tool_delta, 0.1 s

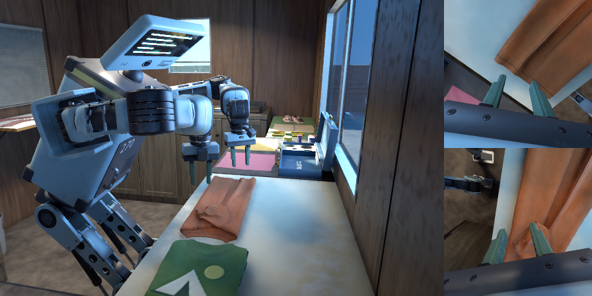R -71 367 938, -2 100 -2, 97 2 25, 40. L 70 375 1144, 4 100 -1, -97 4 -24, 43. Base. Camera 1256, 0 27 96, 100 1 0

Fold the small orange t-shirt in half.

R530515500500500483500 L503495501499500483500
